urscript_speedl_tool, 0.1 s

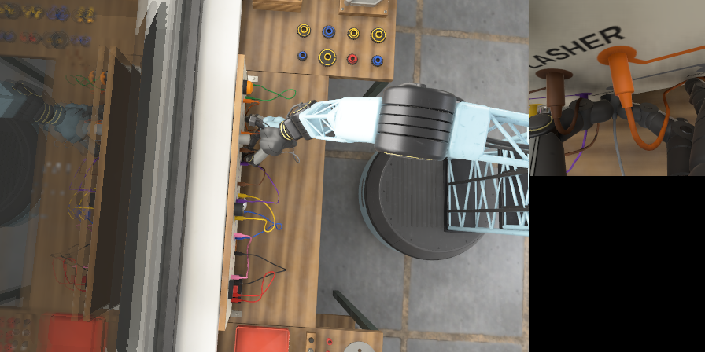R -36 1373 209, -60 79 -15, 24 35 91, 3, tips 0 -16 159, 30 94 177, 0 10 162, -30 93 177. Base. Camera 1467, 1 100 9, 100 -1 0

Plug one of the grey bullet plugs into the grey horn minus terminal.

speedl(in_tool([0.004, -0.002, 0.001, 0.03, 0.28, 0.00]), a=5)
rq_move(255)
set_thumb([0.000, 0.000, 0.000])
set_index([0.000, 0.000, 0.000])
set_middle([0.000, 0.000, 0.000])
set_ring([0.000, 0.000, 0.000])
set_base([0.000, 0.000, 0.00])
